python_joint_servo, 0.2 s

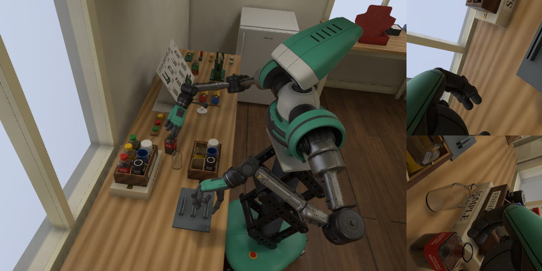R joints 40 45 -36 107 67 -65 -51, 527 -144 121, 43 -8 -90, 15 99 -1, 45, tips 15 17 125, 24 77 126, 6 77 125, -10 40 66, -22 39 60. L joints -13 69 21 138 49 -73 0, 421 338 193, 23 41 -88, -87 50 0, 38, tips 15 -20 124, 23 -73 125, 6 -73 125, -10 -40 66, -22 -39 59. Torso joints 300. Base. Camera 542 948 1061, -11 -75 -66, -99 11 5
right.servo_j([0.704, 0.785, -0.627, 1.865, 1.167, -1.140, -0.896])
right.gripper.move(0.045)
right.move_thumb(0.015, 0.017, 0.125)
right.move_index(0.024, 0.077, 0.126)
right.move_middle(0.006, 0.077, 0.125)
right.move_ring(-0.010, 0.040, 0.066)
right.move_little(-0.022, 0.039, 0.060)
left.servo_j([-0.223, 1.198, 0.370, 2.407, 0.850, -1.268, -0.004])
left.gripper.move(0.038)
left.move_thumb(0.015, -0.020, 0.124)
left.move_index(0.023, -0.073, 0.125)
left.move_middle(0.006, -0.073, 0.125)
left.move_ring(-0.010, -0.040, 0.066)
left.move_little(-0.022, -0.039, 0.059)
torso.move(0.300)
base.move(0.000, 0.000, 0.000)

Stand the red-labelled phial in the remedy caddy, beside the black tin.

right.servo_j([0.688, 0.780, -0.636, 1.856, 1.155, -1.118, -0.906])
right.gripper.move(0.039)
right.move_thumb(0.015, 0.024, 0.124)
right.move_index(0.023, 0.072, 0.125)
right.move_middle(0.006, 0.073, 0.125)
right.move_ring(-0.010, 0.040, 0.065)
right.move_little(-0.021, 0.039, 0.059)
left.move_ring(-0.010, -0.040, 0.065)
left.move_little(-0.021, -0.039, 0.059)
